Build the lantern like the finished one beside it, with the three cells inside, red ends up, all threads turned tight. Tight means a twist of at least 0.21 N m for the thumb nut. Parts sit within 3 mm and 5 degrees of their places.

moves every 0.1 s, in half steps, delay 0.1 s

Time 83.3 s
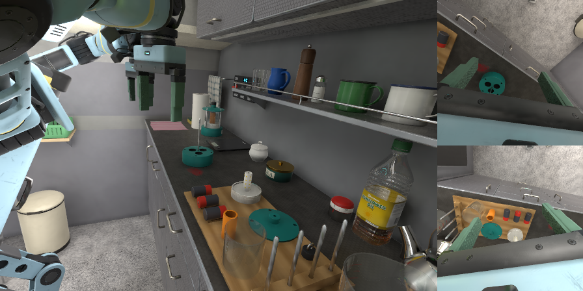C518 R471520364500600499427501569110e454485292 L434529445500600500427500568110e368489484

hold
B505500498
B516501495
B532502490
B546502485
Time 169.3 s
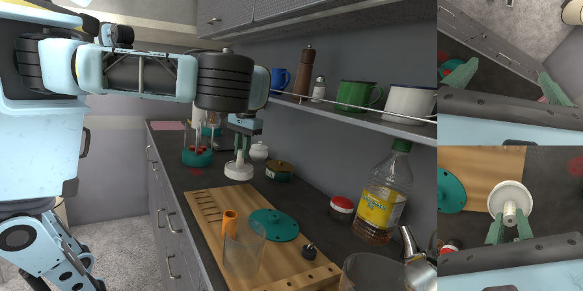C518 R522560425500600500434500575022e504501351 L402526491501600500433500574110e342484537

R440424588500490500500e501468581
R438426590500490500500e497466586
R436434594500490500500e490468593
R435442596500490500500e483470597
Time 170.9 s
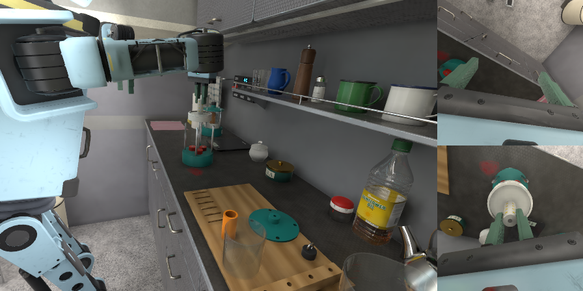C518 R483531482501600500419500559022e490487407 L402526491501600500433500574110e342484537

hold
hold
hold
R498506500
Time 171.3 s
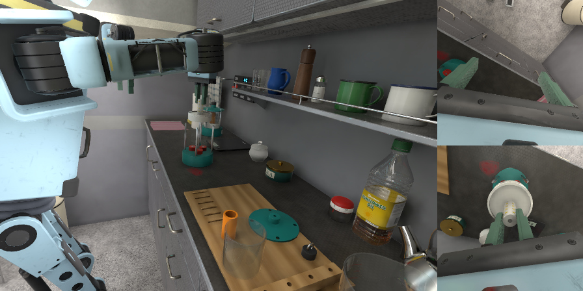C518 R483531482501600500419500559022e490487407 L402526491501600500433500574110e342484537

R498514500
R500520500
R500524500
R500536500
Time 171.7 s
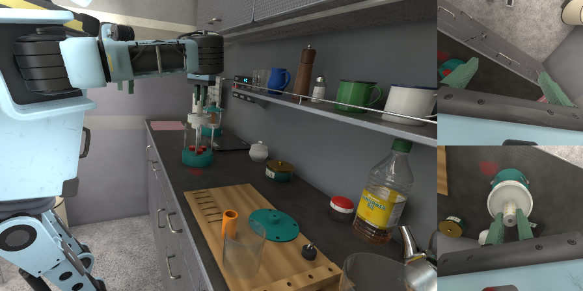C518 R483533482501600500419500559022e491488407 L402526491501600500433501574110e342484537

R500552500e504520498
R500574498500500502500e506532497
R500590500e506544499
R498598500e504550500
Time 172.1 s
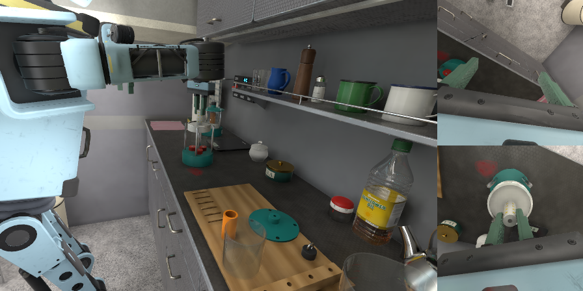C518 R483544482500600500419500559022e492493406 L402526491501600500433501574110e342484537

R498592500e500546500
R498568500
R498544500
R498524500
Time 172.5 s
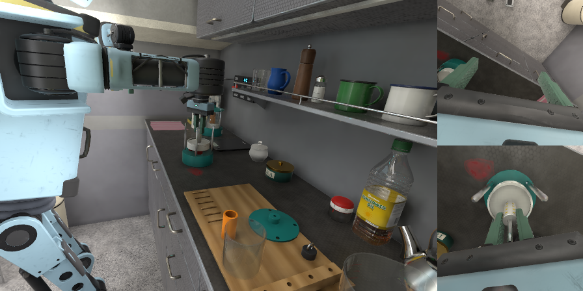C518 R483563482500600500419500559022e492502406 L403526491501600500433500574110e342484537

R498510500
hold
hold
R498500498500500500518
hold
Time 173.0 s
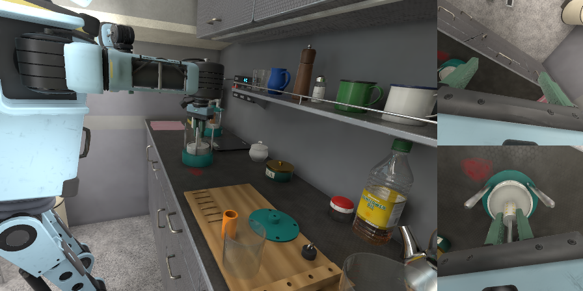C518 R483566482500600500419500559022e492504406 L402526491501600500433500574110e342484537

hold
hold
hold
hold
R500486502
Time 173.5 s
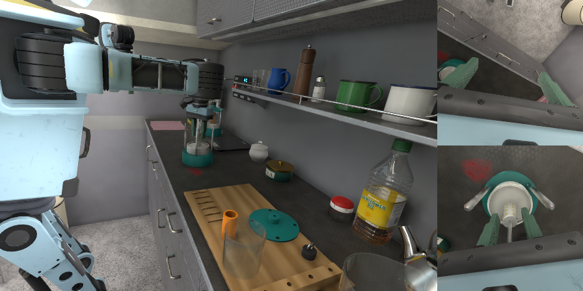C518 R483567482500600500419500559040e492504406 L402526491501600500433500574110e342484537

R500464502
R500436500
R502412500
R505410487500498500517e505450489
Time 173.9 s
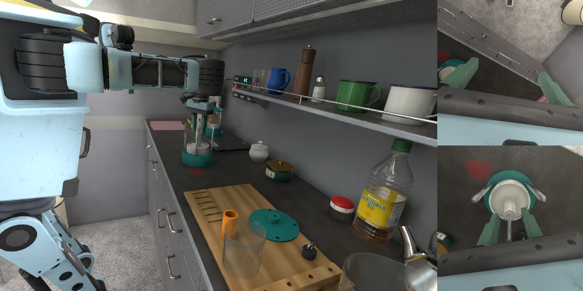C518 R483559482500600500419500559040e492501406 L402526491501600500433501574110e342484537

R510424463500496500500
R520456430500494500500
R527496402500492500500
R532522387498490500500
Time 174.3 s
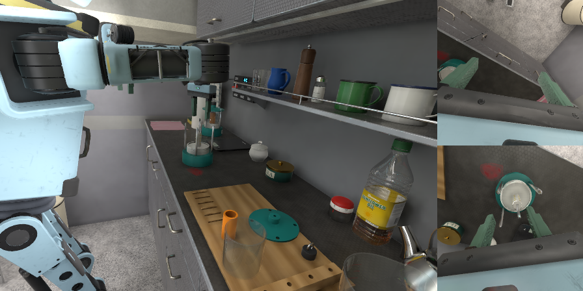C518 R485543474500600500418500557057e496493398 L402526491501600500433501574110e342484537

R531530383498488502500e535512385
R529530384500488502500
R531528383500490502500
R531528383500490500500
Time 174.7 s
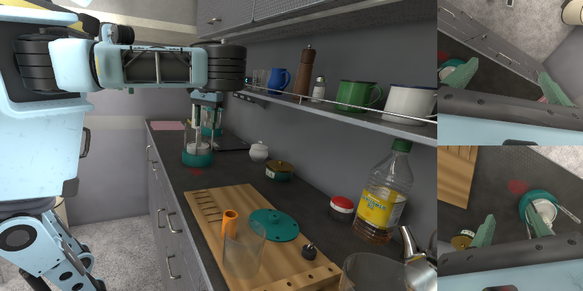C518 R492549450500600500413500550057e504496374 L402526491501600500433501574110e342484537

R531528383498488500500
R531528385498488500500
R531528385498490500500e479508383
R531530383500490502500e468506384
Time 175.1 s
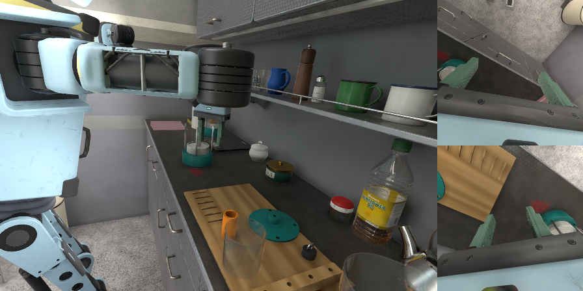C518 R498555425500600500410500543057e503500348 L402526491501600500433501574110e342484537

R531528383500488502500e460506387
R531528383498488500500
R531528385498490500500
R533528385500490500500
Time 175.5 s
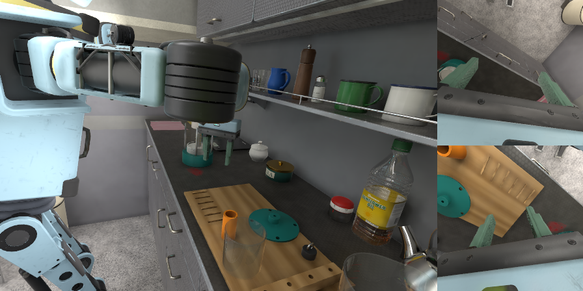C518 R505561399500600500406499535057e495501323 L402526491501600500433501574110e342484537

R533528383500488500500
R530528389498488500500
R529526399498490500500
R523528422500492500500
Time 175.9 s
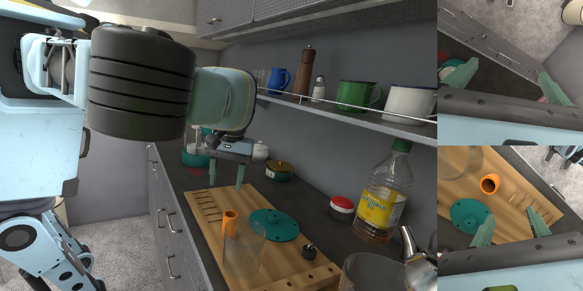C518 R511567375499600500404499527057e482502305 L402526491501600500433501574110e342484537

R513530457
R504526482
R502514496
R500506500
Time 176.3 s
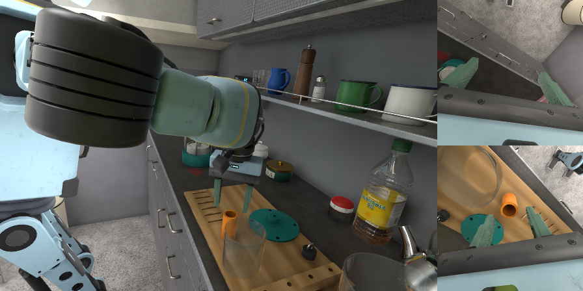C518 R514573363499600501403499524057e476501299 L402526491501600500433501574110e342484537

R500502500
hold
hold
hold
R500516500
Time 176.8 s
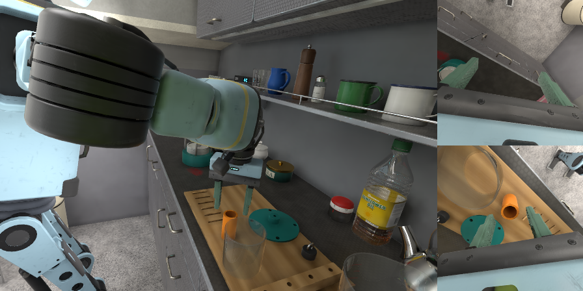C518 R514574363499600500403499524057e476501300 L402526491501600500433500574110e342484537

R500534500
R500536500
R500528502
R500518500
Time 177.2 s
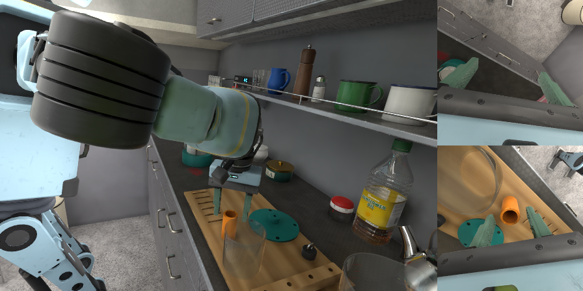C518 R514579363499600500403499524057e477502301 L402526491501600500433500574110e342484537

R500510500
hold
hold
R500500500500500500473
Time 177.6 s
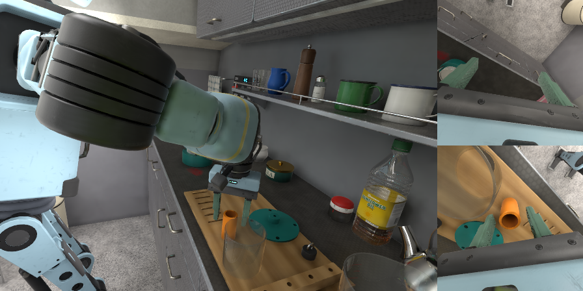C518 R514582363499600500403499524057e478502301 L402526491501600500433500574110e342484537

hold
hold
hold
hold
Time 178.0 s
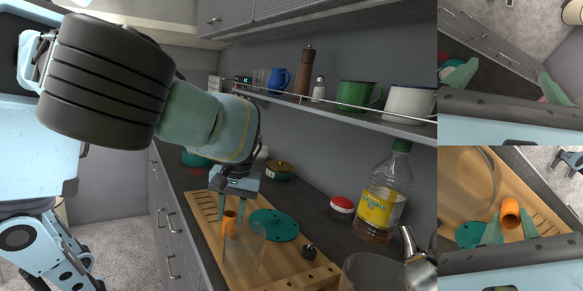C518 R514582363499600500403499524034e478502301 L402526491501600500433500574110e342484537

hold
R499478506
R496454516
R489444547500504498500
R477444580500506500500
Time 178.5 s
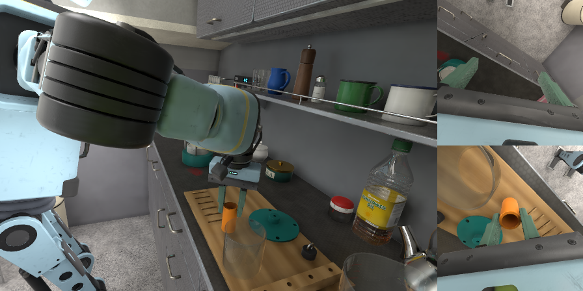C518 R514576366500600500403499524034e478501301 L402526491501600500433500574110e342484537

R473442602498506500500
R472442608500506500500
R472442610500508500500e558492575
R472442608500508502500e557484587
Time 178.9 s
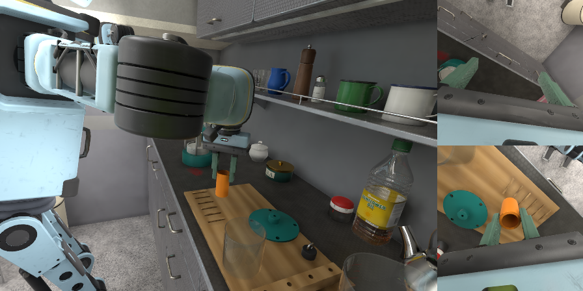C518 R508564387500600500404500529034e487502311 L402526491501600500433500574110e342484537

R472440608500506500500e552480592
R470444607502506500500e544480593
R470448607502508500500
R472448612502508500500
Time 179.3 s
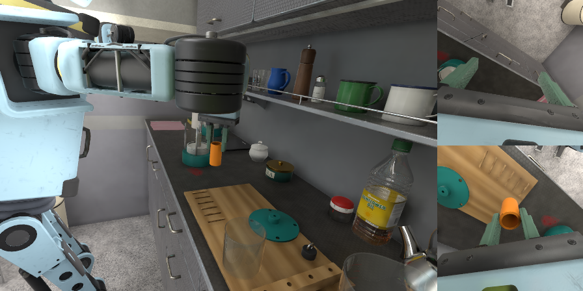C518 R502551410500600500406500534034e498498331 L402526491501600500433500574110e342484537

R470454613500506500500
R470460613500506500500e516474616
R471462616500508500500e507472617
R469466617502508500500e497476618
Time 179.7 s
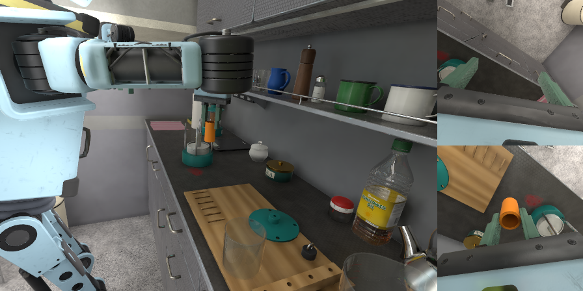C518 R496541435500600500408500539034e504494356 L402526491501600500433500574110e342484537

R469470617502506500500e487482617
R469468617502506500500e477480616
R469472617500508500500e467480617
R472476614500508498500e460484612
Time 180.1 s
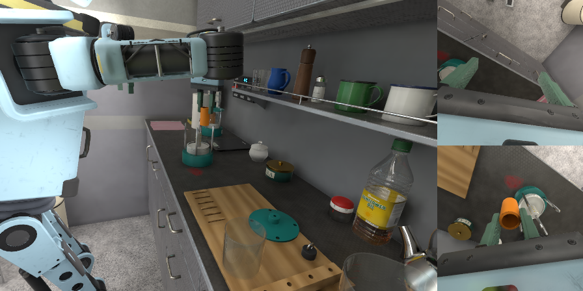C518 R489534460499600500410499544034e501489382 L402526491501600500433500574110e342484537

R472488608502506498500e455490602
R474512594502504500500e456504586
R486548557e476524550
R498578520e498538514
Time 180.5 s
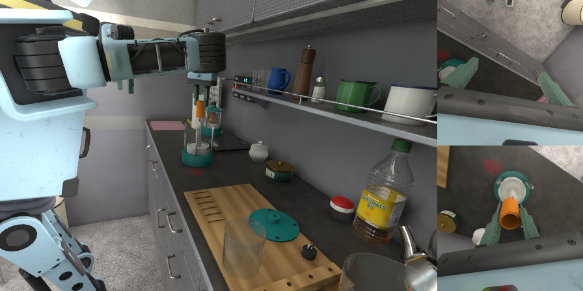C518 R483534482499600500412499548034e492487404 L402526491501600500433500574110e342484537

R504576498
R502548496
R500526498
R500512500
